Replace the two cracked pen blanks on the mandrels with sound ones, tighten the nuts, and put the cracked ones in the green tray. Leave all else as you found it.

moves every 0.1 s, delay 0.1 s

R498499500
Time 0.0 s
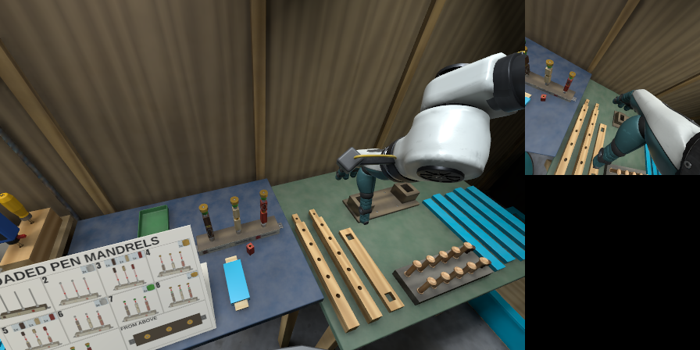C544 R547592324500600500489500599096t515488623i521606624m504606625r487607622l472604602e586488257 E493543

R498496500e505500500
R499489500e505493499
R499481499e505486499
R499479499e504482500
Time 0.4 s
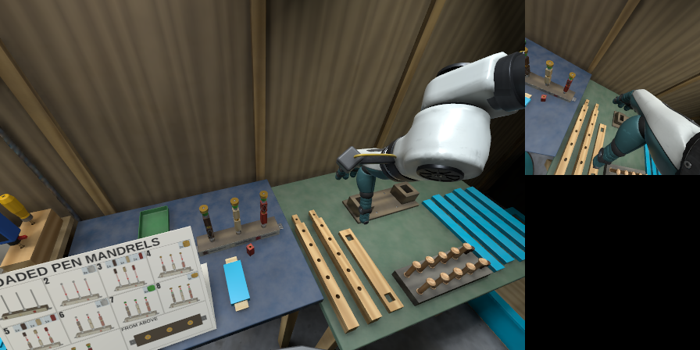C544 R547592324500600499489501599096t515488623i521606624m504606625r487607622l472604602e586489257 E493543

R498484500e503486501
Re503495502
hold
hold
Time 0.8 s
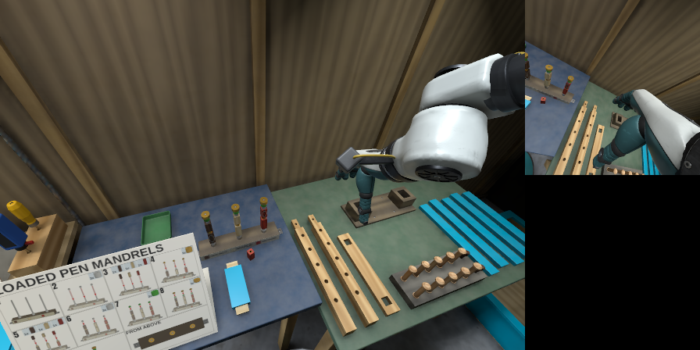C543 R547592325500600499489500599096t515488623i521606624m504606625r487607622l472604602e586488258 E493543

R499499499
hold
hold
B498499504
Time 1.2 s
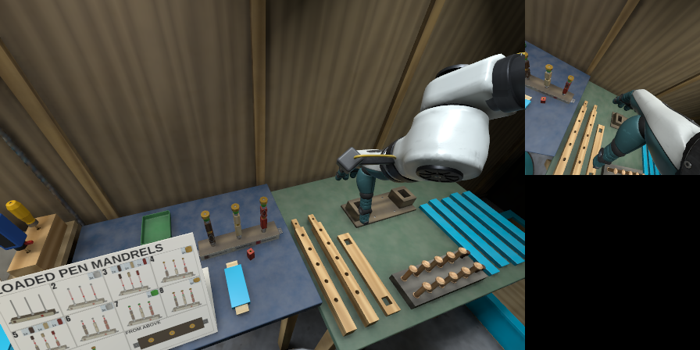C543 R547592325499600499489500599096t515488623i521606624m504606625r487607622l472604602e586489257 E493543

B495498513
B490496526
B485493539
B481491550
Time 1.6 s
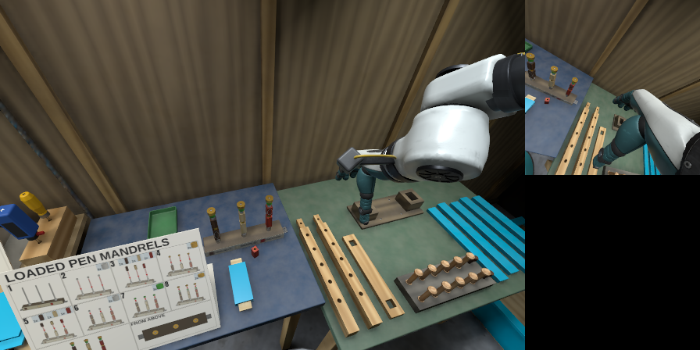C544 R547592325500600499489501599096t515488623i521606624m504606625r487607622l472604602e587489256 E493543

B478489560
B475487568
B472486574
B470485579
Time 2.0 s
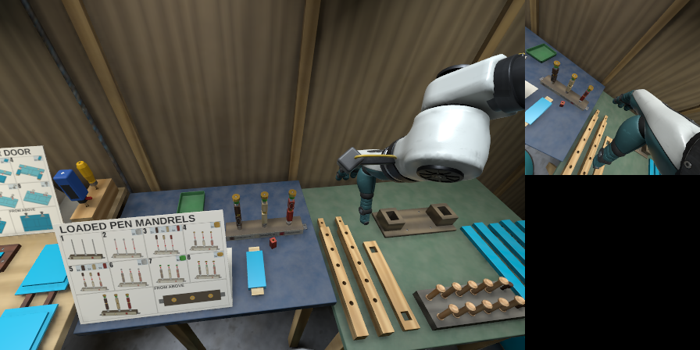C543 R547592325500600499489501599096t515488623i521606624m504606625r487607622l472604602e587489256 E493543

B470485581
B470484581
B471485579
B473486573
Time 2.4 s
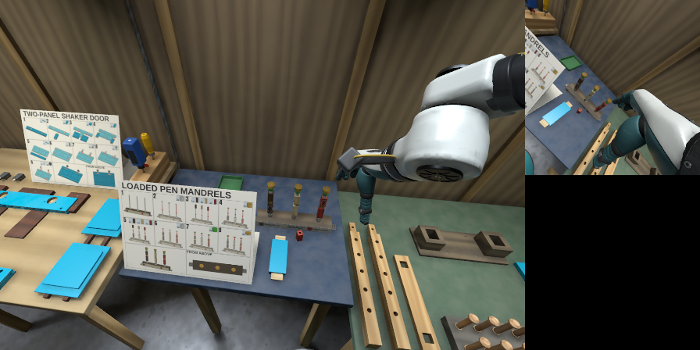C543 R547592325500600499489501599096t515488623i521606624m504606625r487607622l472604602e587489257 E493543

B475488568
B478489559
B482491548
B486493537
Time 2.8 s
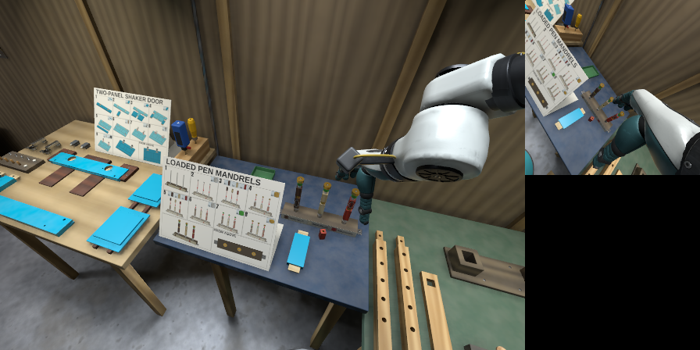C543 R547592325500600500489500599096t515488623i521606624m504606625r487607622l472604602e586488257 E493543

B490496525
B495498512
hold
hold
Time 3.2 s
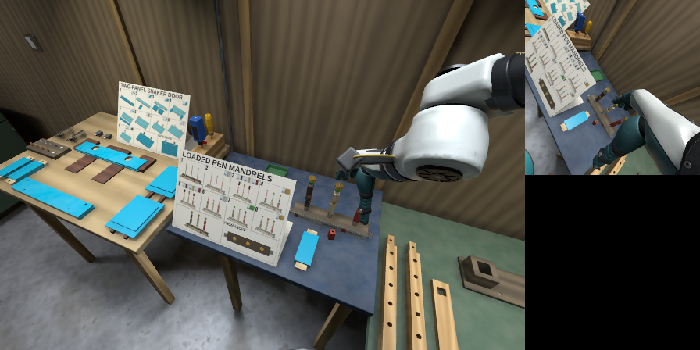C543 R547592325500600500489500599096t515488623i521606624m504606625r487607622l472604602e586488258 E493543

hold
hold
hold
hold
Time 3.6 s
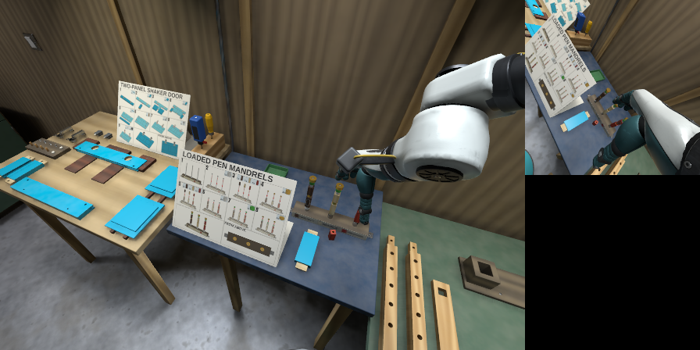C543 R547592325500600499489501599096t515488623i521606624m504606625r487607622l472604602e586488257 E493543

hold
hold
E499500
E486499
E459498
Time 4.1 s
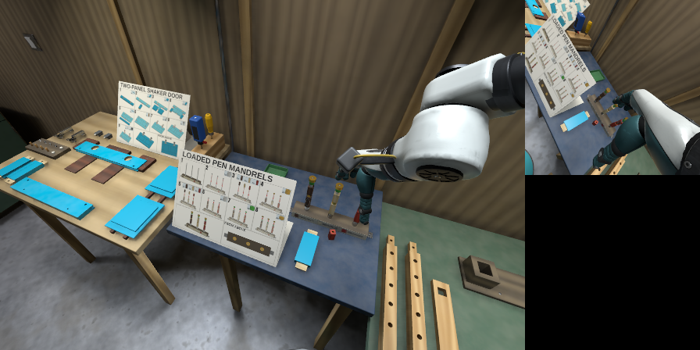C543 R547592325500600499489500599096t515488623i521606624m504606625r487607622l472604602e586488257 E493543

E428496
E408495
E409495
E433496
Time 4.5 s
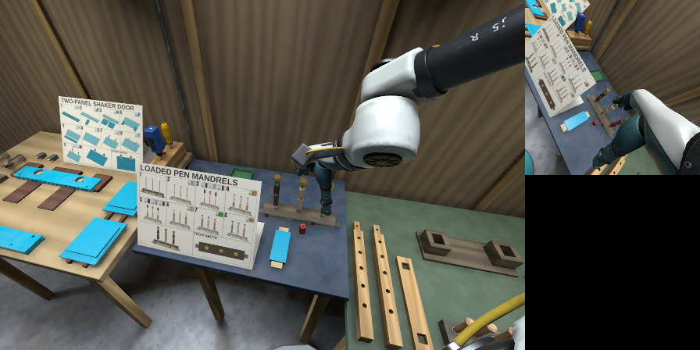C543 R523592333500600499467500594096t515488623i521606624m504606625r487607622l472604602e576489276 E480542

hold
hold
hold
hold
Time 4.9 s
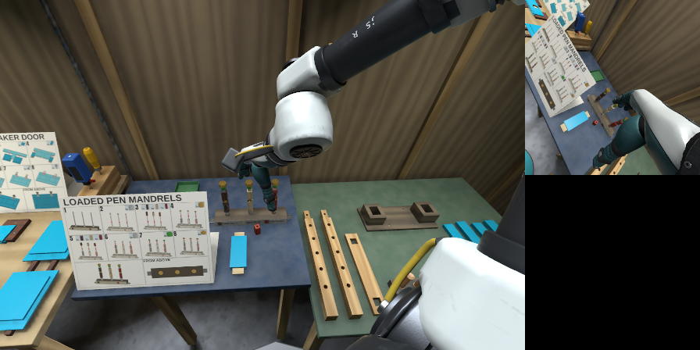C542 R498593335500600499446500584096t515488623i521606624m504606625r487607622l472604602e562489291 E467541

hold
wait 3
Ri501500500r500487501l500497502
Ri502500500m501500500r500460494l502476507
Ri502500500m502500500r502440468l506444494
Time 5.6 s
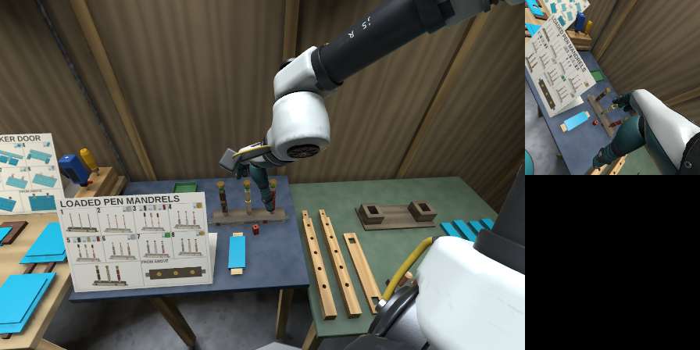C542 R497593335500600499446500584096t515488623i522605624m504606625r487597623l472602604e562489292 E467541

Rm502500500r503451451l507440465
Rr503478455l504465454
Rl501493468
Rl500501487
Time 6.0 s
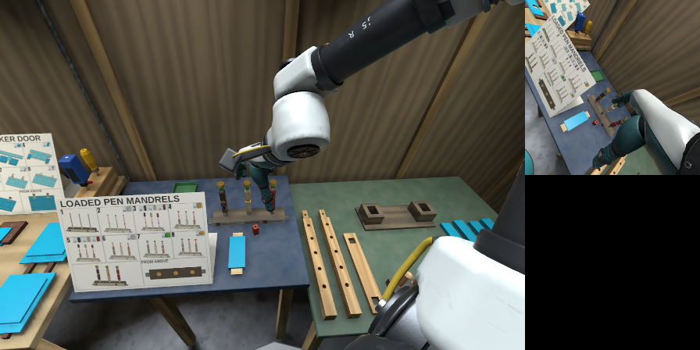C542 R497593335500600499446500584096t515488623i523606624m506606625r490540571l478537568e562489292 E467541

Rr500500498
Rr500500499l501500498
R498499499499501501500l500500498
R496498499498503503500
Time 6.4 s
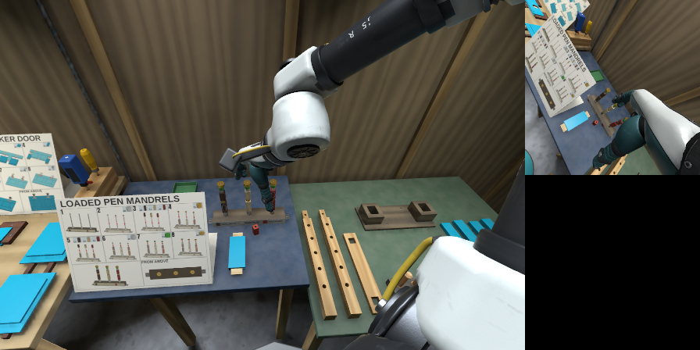C542 R497593335500600499446500584096t515488623i523606624m506606625r490540567l479539561e562489292 E467541

R494498499497505505500l500500499
R492497498495507507500
R491496498493509509500
R489495499492511512500
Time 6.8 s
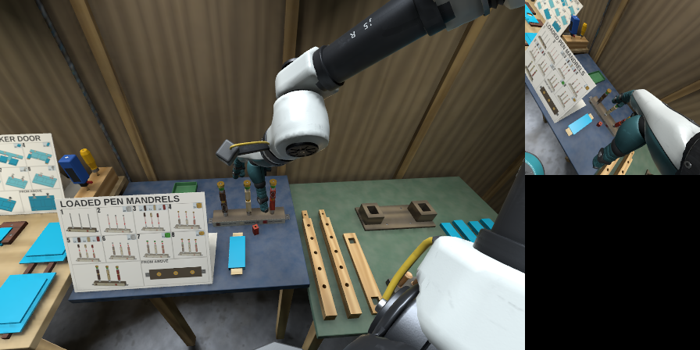C542 R495592334492599494452501588096t515488623i523606624m506606625r490540567l479539559e563490293 E467541

R488494499490513514500
R486493500489515515500
R485491501487517517500
R484489502485519519500
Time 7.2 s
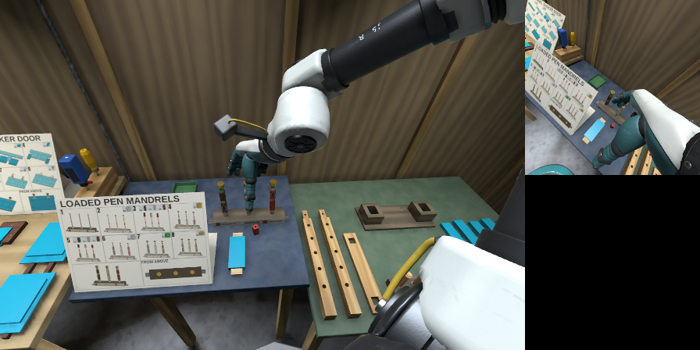C542 R488589334468593483472507596096t515488623i523606624m506606625r490540567l479539559e569495295 E467541

R484487504483520521500
R485485506481522522500
R485483509479524524500
R486481511477525525500
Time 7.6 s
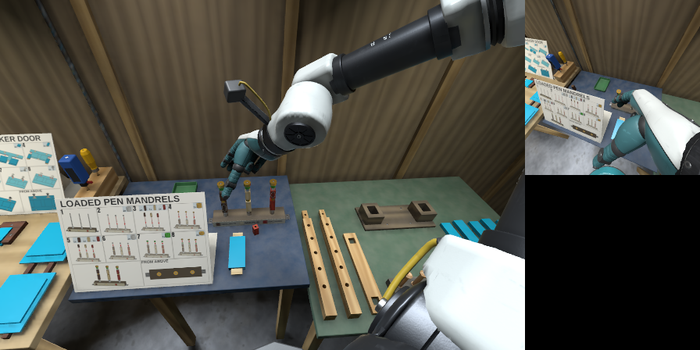C542 R482584336440576477493524597096t515488623i523606624m506606625r490540567l479539559e575500298 E467541

R487479515474526527500
R489478518472527528500
R493478522470528529500
R497477526468529530500
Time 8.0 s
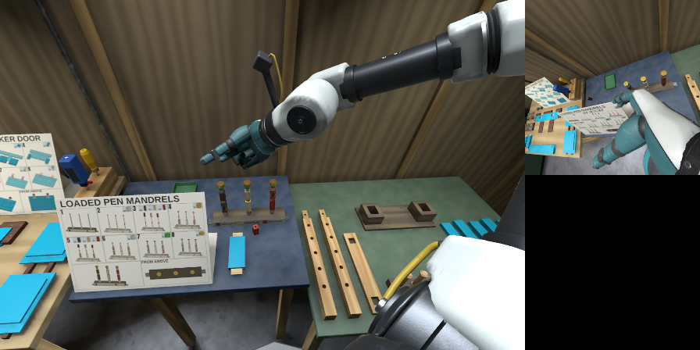C542 R477575343410540483511558581096t515488623i523606624m506606625r490540567l479539559e582510301 E467541

R501478529465529532500
R506480532463529533500
R511483536461530534500
R517487539459529535500
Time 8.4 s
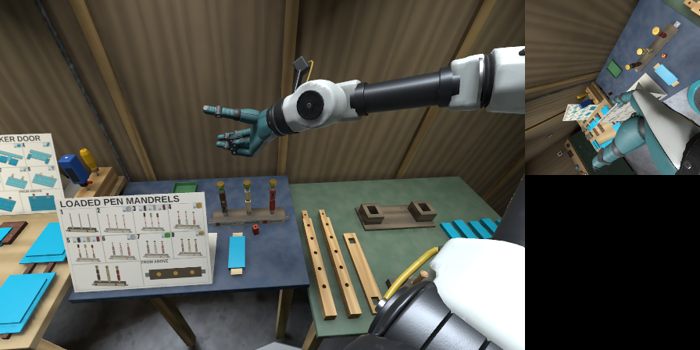C542 R478565356401496515502592540096t515488623i523606624m506606625r490540567l479539559e590523303 E467541

R522493540456529536500
R526500541455528537500
R530506540453528539500
R533514539451527540500
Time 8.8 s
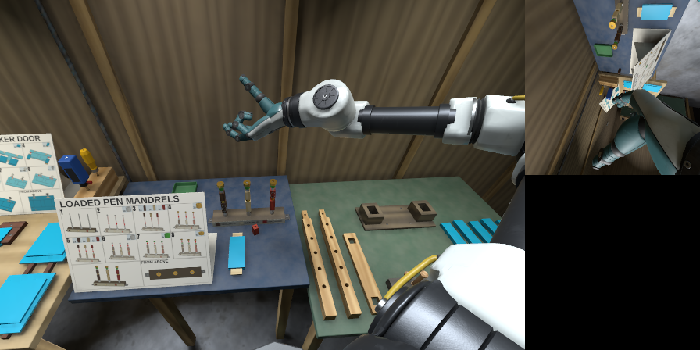C542 R491563377431475567452586483096t515488623i523606624m506606625r490540567l479539559e598545303 E467541

R535521537450526542500
R536530535449526543500
R536538530449525544500
R535545525448524546500
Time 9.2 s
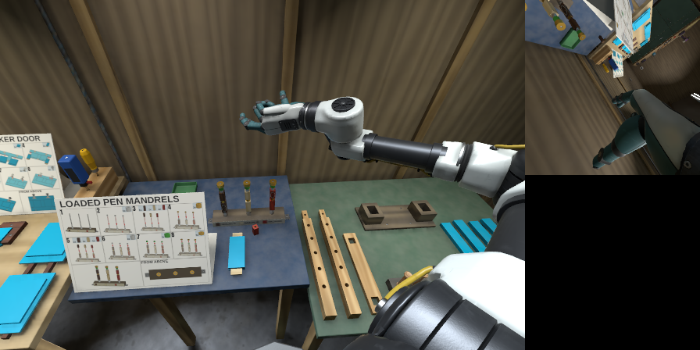C542 R507576392469504595408523469096t515488623i523606624m506606625r490540567l479539559e601565300 E467541

R532550520448523547500
R529556515447522548500
R525560509448521549500
R522565503448522551500
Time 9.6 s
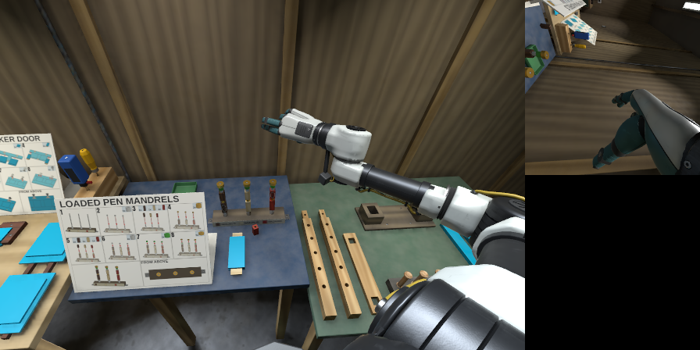C542 R519597397478549584410456502096t515488623i523606624m506606625r490540567l479539559e600581296 E467541

R516565499449522551500
R509559498455522546500
R498544502466520536500
R488528506476519525500
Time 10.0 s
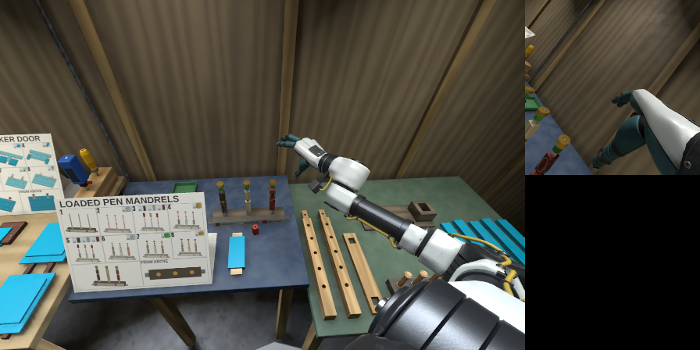C542 R523625397453573550468433567096t515488623i523606624m506606625r490540567l479539559e591606286 E467541

R478518508481517518500
R471515506482515515500
R465514505482513514500
R462513504482511510500
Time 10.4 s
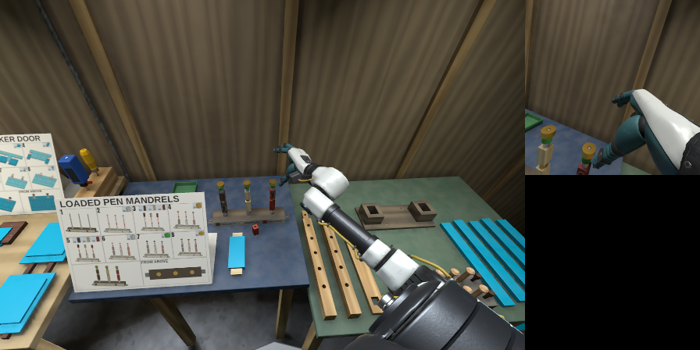C542 R513632399445573542499449586096t515488623i523606624m506606625r490540567l479539559e573621286 E467541

R462510503483509505500
R463508500484507500500
R462505497484505498500
R460502494484503498500
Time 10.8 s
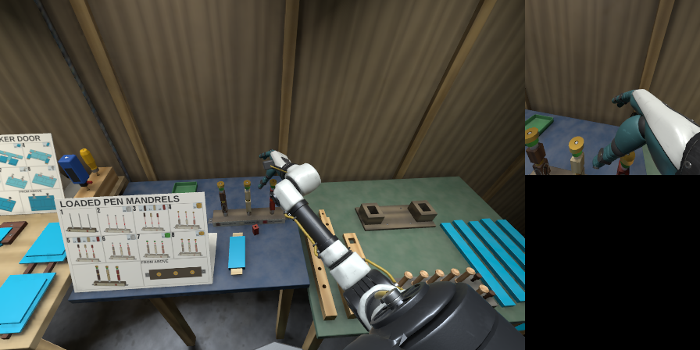C542 R498637400446579530510471595096t515488623i523606624m506606625r490540567l479539559e552628290 E467541

R457497490484501498500
R456494487485500497500
R459492485485500497500
R470492487486502495500
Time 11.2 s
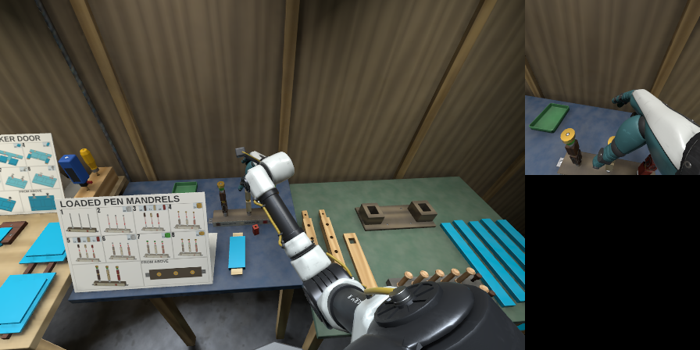C542 R484636396448584515511489599096t515488623i523606624m506606625r490540567l479539559e536628293 E467541

R489493492487507491500
R508496497488513487500
R520496499490517486500
R524496499491518486500
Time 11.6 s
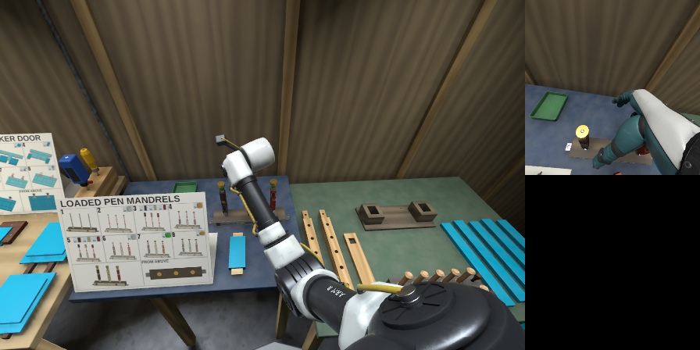C542 R482635393460592505522504597096t515488623i523606624m506606625r490540567l479539559e522624297 E467541

R524493498493518487500
R523491497494518488500
R521490495495518489500
R519489494496517489500
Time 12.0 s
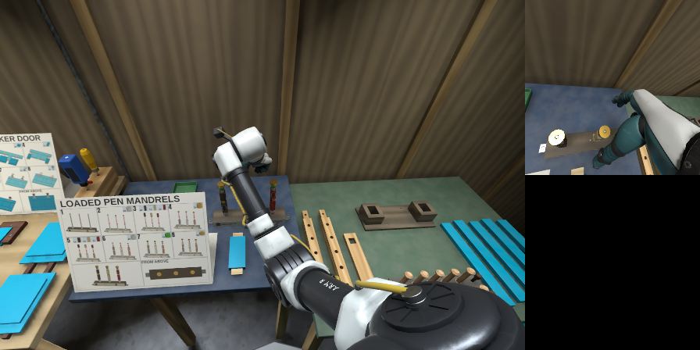C542 R493633392479598503550508587096t515488623i523606624m506606625r490540567l479539559e515619301 E467541

R516489493496515490500
R515488492497514491500
R513488492497513493500
R511488492498512494500
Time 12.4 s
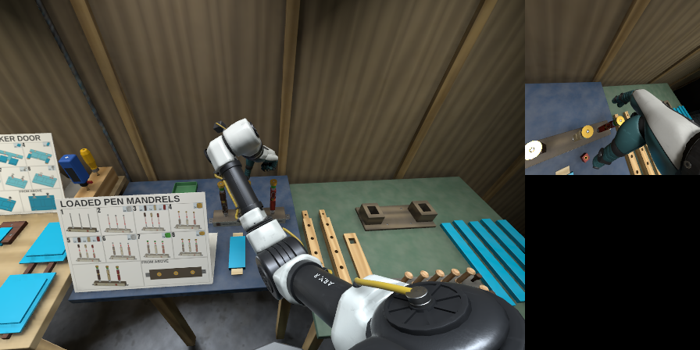C542 R499629390490599502565505576096t515488623i523606624m506606625r490540567l479539559e512617303 E467541

R508489493498510494500
R506490493499509495500
R505491494499507496500
R505493495500506497500
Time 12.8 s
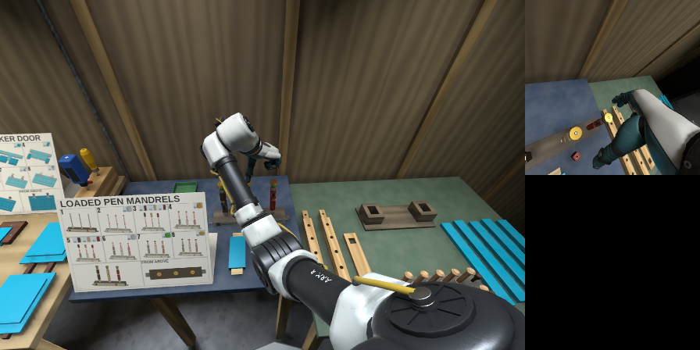C542 R502626387497600500575502566096t515488623i523606624m506606625r490540567l479539559e510615304 E467541

R503494496500504498500
R501496497500502499500
R500497498500501499500
hold
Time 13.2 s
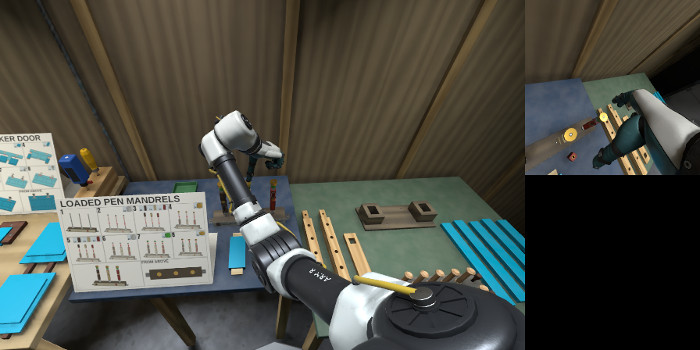C542 R503624386500600500578500562096t515488623i523606624m506606625r490540567l479539559e509614304 E467541

hold
R500498498
hold
R502500500500502500500t500510501i500486501m500489500
R507502503500508500500t500512501i500485501m500488500
R511505505500513500500t500514501i500488500m500488500
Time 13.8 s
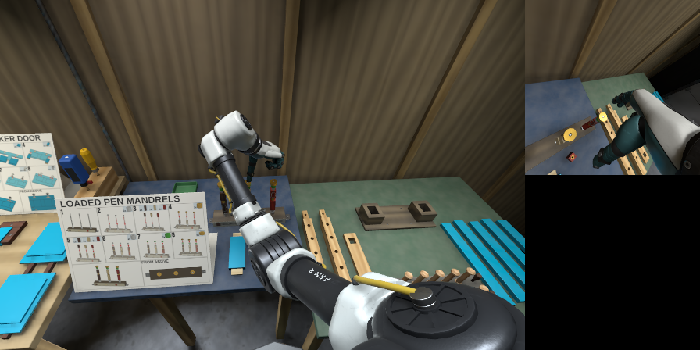C542 R504625386500600500579500562096t515490624i523601625m506603625r490540567l479539559e509614305 E467541

R512507506500517500500t500512500i501489500m500488500
R511508506500518500500t500512500i500488500m500488500
R511509506500518500500t500512500i500488500m500488500
R510511504500517500500t500511500i500488500m500488500
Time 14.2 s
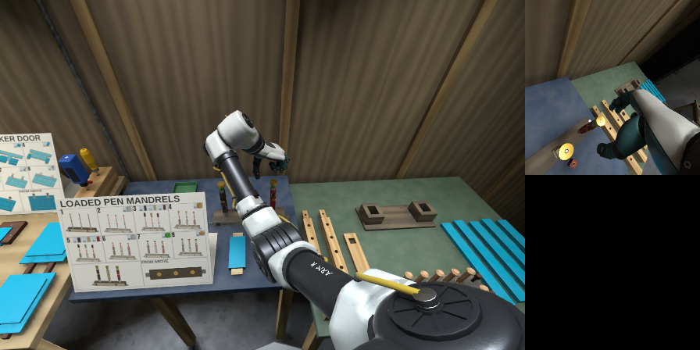C542 R508628389500600500590500544062t515508624i524583626m506586625r490540567l479539559e510611308 E467541

R507512503500517500500t500510500i500495500m500488500
R505514502500516500500t500508500i500495500m500495500
R503516501500513500500t500503500m500496500
R501517499500508500500t500499500i500499500m500499500
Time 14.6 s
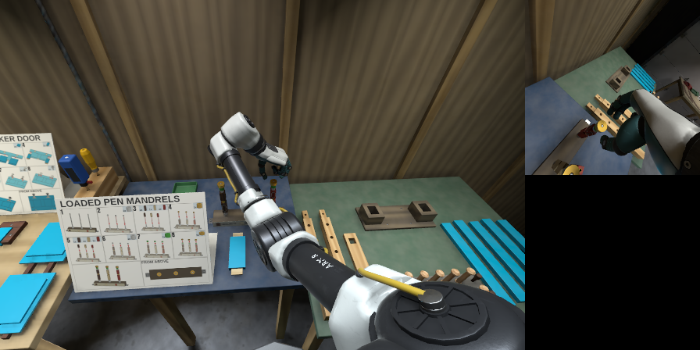C542 R511633391500600500598500522037t515520625i524573626m506572625r490540567l479539559e510607312 E467541

R500515498t500504499i500497499m500496499r500500499
R499511498t500502500i500499500m500499500
Rt500505499i500498499m500498499
Rt500499500i500501500m500501500
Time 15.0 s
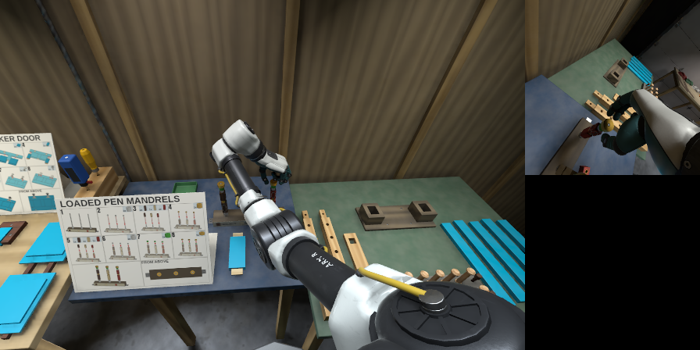C542 R512640391500600500599500515031t515523624i524569625m506570625r490540566l479539559e510606312 E467541

Rt500499500
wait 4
R500497497
hold
R500497498
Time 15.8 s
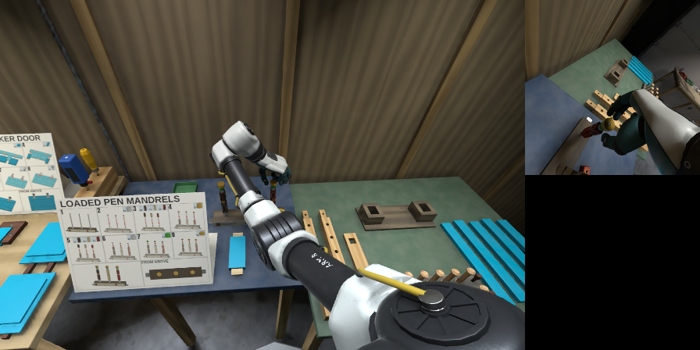C542 R512640391500600500599500515032t515523624i524570625m506571625r490540566l479539559e510607311 E467541

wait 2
Rt500502500i500499500m500498500
Rt500504500i500496500m500496500
Rm500496500
Rt500504500i500496500m500496500
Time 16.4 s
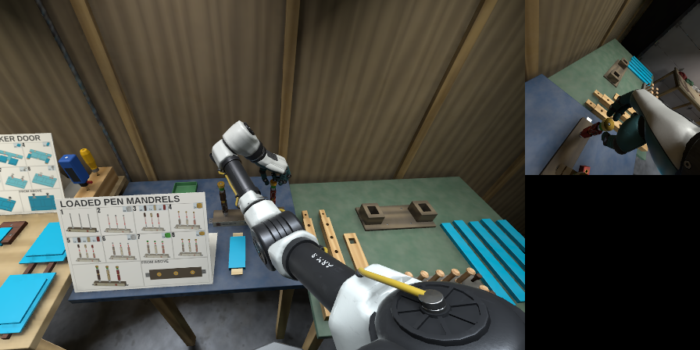C542 R512640391500600500599500515027t515526624i524568625m506568625r490540566l479539559e510607311 E467541

Rt500503500i500496500m500496500
Rt500503500i500496500m500496500
Rt500503500i500496500m500496500
Rt500499500i500501500m500496500
